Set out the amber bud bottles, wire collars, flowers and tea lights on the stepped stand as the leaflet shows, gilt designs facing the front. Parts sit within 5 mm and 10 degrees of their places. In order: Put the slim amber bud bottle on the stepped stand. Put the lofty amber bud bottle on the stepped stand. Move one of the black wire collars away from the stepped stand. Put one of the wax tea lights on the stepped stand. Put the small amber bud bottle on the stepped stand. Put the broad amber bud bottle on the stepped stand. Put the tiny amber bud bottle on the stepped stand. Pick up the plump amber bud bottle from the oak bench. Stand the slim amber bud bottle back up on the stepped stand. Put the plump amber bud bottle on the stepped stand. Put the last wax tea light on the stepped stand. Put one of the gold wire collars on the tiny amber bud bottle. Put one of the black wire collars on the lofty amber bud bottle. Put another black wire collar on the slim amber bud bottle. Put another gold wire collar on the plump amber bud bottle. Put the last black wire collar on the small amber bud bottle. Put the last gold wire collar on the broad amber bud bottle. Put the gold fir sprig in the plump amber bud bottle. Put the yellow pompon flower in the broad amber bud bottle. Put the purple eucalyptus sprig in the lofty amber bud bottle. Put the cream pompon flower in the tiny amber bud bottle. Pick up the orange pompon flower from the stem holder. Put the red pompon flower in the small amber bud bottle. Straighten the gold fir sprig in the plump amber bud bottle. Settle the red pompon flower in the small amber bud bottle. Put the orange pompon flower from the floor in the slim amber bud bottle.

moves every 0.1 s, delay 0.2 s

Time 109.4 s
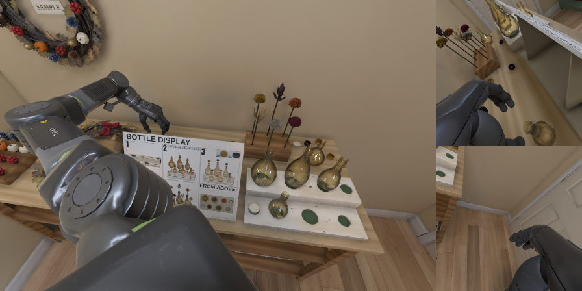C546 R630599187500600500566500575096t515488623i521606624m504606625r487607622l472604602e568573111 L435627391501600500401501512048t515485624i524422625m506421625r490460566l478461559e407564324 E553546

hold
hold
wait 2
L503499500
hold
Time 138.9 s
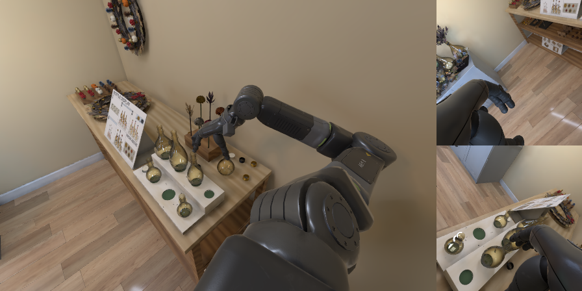C540 R495602360500600500407500536096t515488623i521606624m504606625r487601622l472603603e587575327 L362567208500600501557501418044t515483624i524423625m506424625r490460566l479461559e408548124 E443540

Rl503474457
Rl500496472
Rr501500495l500500492
R500501502t500503501i500494501m500497500l501500495
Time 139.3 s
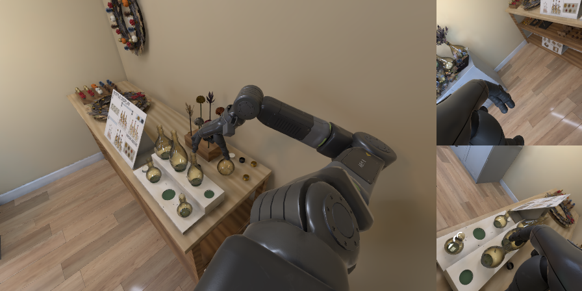C540 R495602360500600500407500536096t515488623i524605624m506606625r490540571l479538571e587575327 L362567208500600501557501418044t515483624i524423625m506424625r490460566l479461559e408548124 E443540

R503505511500498500500t500509501i500488501m500491500r500500499e499507499
R508509521500495500500t500511501i500486501m500488500e496513499
R512514532500492500500t500511500i500488500m500488500e493517501
R515519540500490500500t500511500i500489500m500488500e492511504
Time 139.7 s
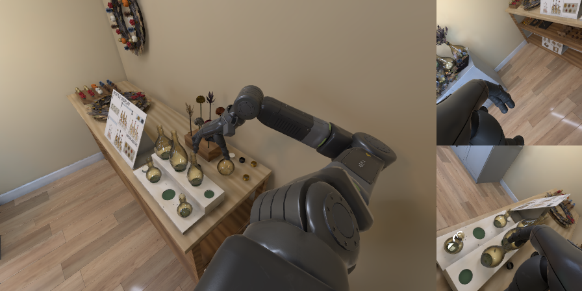C539 R495602362500600500406500535095t515491624i524599625m506603625r490540566l479539561e587576327 L362567208500600501557501418044t515483624i524423625m506424625r490460566l479461559e408548124 E443540

R516521544500489500500t500513500i500489500m500488500
R516520545500489500500t500514500i500495500m500488500
R517521545500489500500t500505500i500495500m500495500
R517521545501489500500t500504500i500497500m500495500
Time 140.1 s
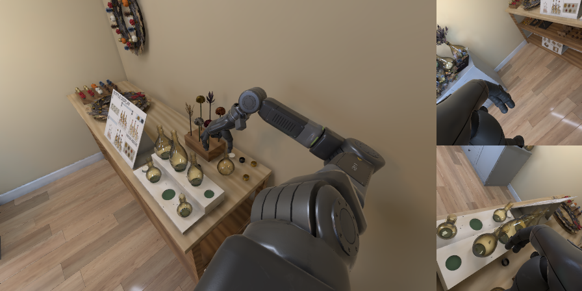C540 R501609376500600500403500523065t515506624i524584626m506587625r490540566l479539560e584580328 L362566208500600501557501418044t515483624i524423625m506424625r490460566l479461559e408548124 E443540

R516520543501490500500t499500500i500499500m500499500
R514519539501491500500t500511499i500495499m500494499r500500499l500501498e483480521
R510518527501494500500t500501500i500499500m501498500r500500501l500500499e487482516
R506516515501497499500t501508499i500495499m500495499r500500499l500500499
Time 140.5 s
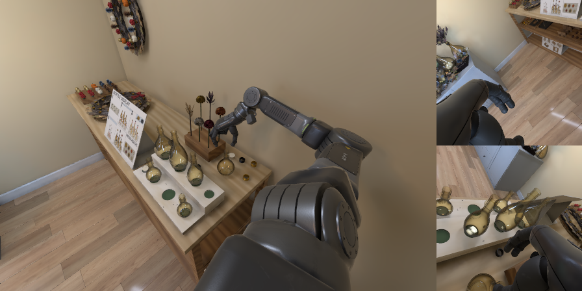C540 R508618394500600499400500508051t515513624i524579626m506580625r490540566l479539560e579576335 L362566208500600501557501418044t515483624i524423625m506424625r490460566l479461559e408548124 E443540

R502510505t500497500i500502500m500501500r500500501l500500501
hold
hold
hold
